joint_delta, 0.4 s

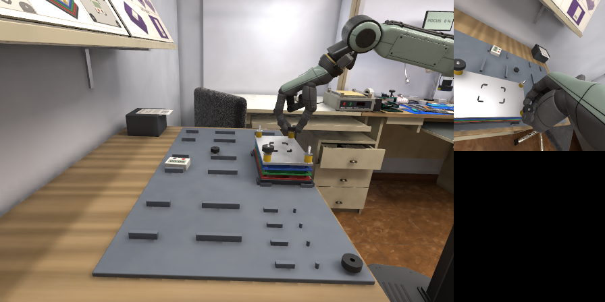R joints -6 -12 113 -17 -68 28, 495 6 97, 0 0 -100, 94 -35 0, 14, tips 19 41 148, 30 75 149, 7 73 148, -14 52 67. Torso joints 788. Base. Camera 570 716 281, 14 -92 -36, -99 -16 3

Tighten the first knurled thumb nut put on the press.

R408554449335333846486t504534485i497481493m500485493r500500500 B500500500
